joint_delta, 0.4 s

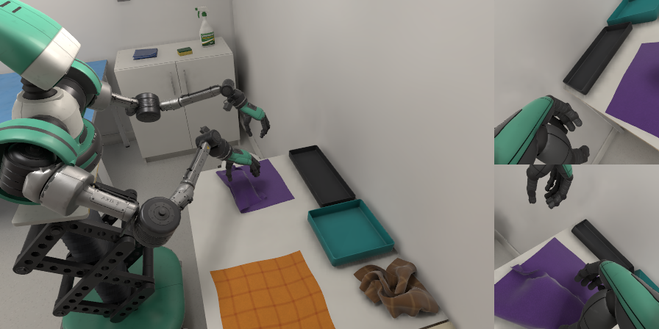R joints 63 23 -72 94 29 -73 56, 549 10 63, 1 0 -100, 98 20 1, 73, tips 15 3 124, 21 91 125, 4 91 125, -13 91 122, -28 92 108. L joints 51 25 -27 73 42 -69 -8, 660 212 87, 0 0 -100, -92 39 0, 31, tips 15 -24 124, 21 -70 125, 4 -70 125, -12 -71 121, -28 -73 109. Torso joints 237. Base. Camera 403 -846 802, 15 77 -63, 97 -24 -5

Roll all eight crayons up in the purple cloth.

R530533520461617587316464t500518500i500480500m500480500r500480500l500484501 L538473490424577501351501t500500500i500500500m500500500r500500500l500500500 B500500500
